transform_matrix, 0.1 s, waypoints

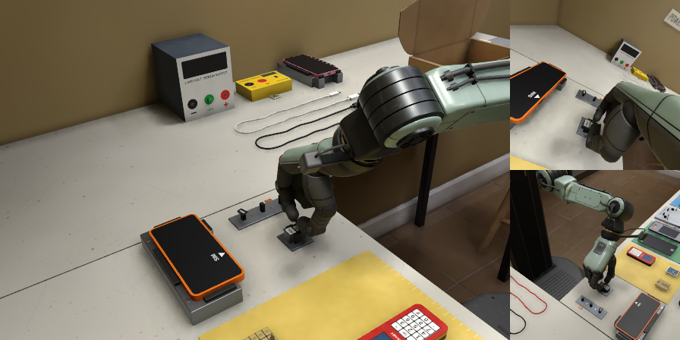R 605 -138 25, 15 -2 -99, -3 -100 2, 0, tips 22 42 129, 24 68 131, 8 52 86, -14 48 77. Camera 893 336 461, -36 -77 -52, -89 46 -6
matrix: 0.989 -0.031 0.147 0.605 -0.028 -0.999 -0.022 -0.138 0.148 0.017 -0.989 0.025; gripper: 0.000; thumb: 0.022 0.042 0.129; index: 0.024 0.068 0.131; middle: 0.008 0.052 0.086; ring: -0.014 0.048 0.077

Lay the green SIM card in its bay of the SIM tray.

matrix: 0.987 -0.040 0.157 0.607 -0.037 -0.999 -0.018 -0.138 0.158 0.012 -0.987 0.023; thumb: 0.022 0.043 0.128; index: 0.024 0.067 0.130; ring: -0.014 0.049 0.076
